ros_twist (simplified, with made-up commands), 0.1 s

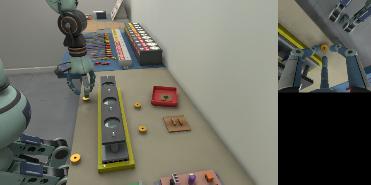R 252 -111 41, 0 -1 -100, -2 100 -1, 33, tips 0 -24 147, 21 12 146, -21 12 147. Base. Camera 142 -744 414, 41 75 -52, 88 -47 1

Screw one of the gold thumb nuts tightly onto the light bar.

twist: {linear: {x: -0.001, y: 0.001, z: -0.010}, angular: {x: 0.00, y: 0.00, z: 0.00}}
gripper: {position: 0.033}
thumb: {thumb_x: 0.000, thumb_y: 0.000, thumb_z: 0.000}
index: {index_x: 0.000, index_y: 0.000, index_z: 0.000}
middle: {middle_x: 0.000, middle_y: 0.000, middle_z: 0.000}
cmd_vel: {linear: {x: 0.000, y: 0.000}, angular: {z: 0.00}}
